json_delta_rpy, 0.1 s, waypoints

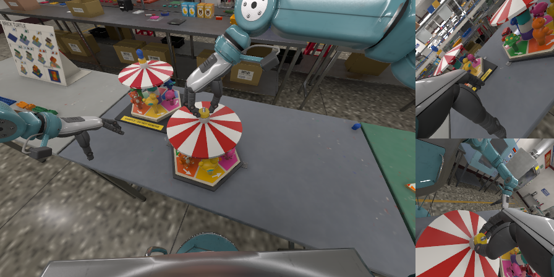R 464 -3 230, 0 -1 -100, -22 98 -1, 22, tips 15 28 124, 21 66 126, 4 65 124. L 453 330 106, 0 -1 -100, -87 50 0, 96, tips 15 12 123, 21 -106 124, 4 -106 125. Base. Camera 171 -3 486, 61 -2 -79, -3 -100 0

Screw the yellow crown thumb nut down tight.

{"right": {"position": {"x": -0.3, "y": 1.4, "z": 0.3}, "rotation": {"roll": 0.6, "pitch": 0.0, "yaw": -42.3}, "grip": 0.08, "thumb": {"thumb_x": 2.8, "thumb_y": 15.7, "thumb_z": -4.6}, "index": {"index_x": -1.0, "index_y": -12.9, "index_z": -3.7}, "middle": {"middle_x": 0.1, "middle_y": -5.4, "middle_z": -1.6}}, "left": {"position": {"x": 0.2, "y": 0.3, "z": 0.1}, "rotation": {"roll": 0.2, "pitch": 0.0, "yaw": 0.2}}, "base": {"forward": 0.1, "left": 0.2, "turn_left": 0.0}}
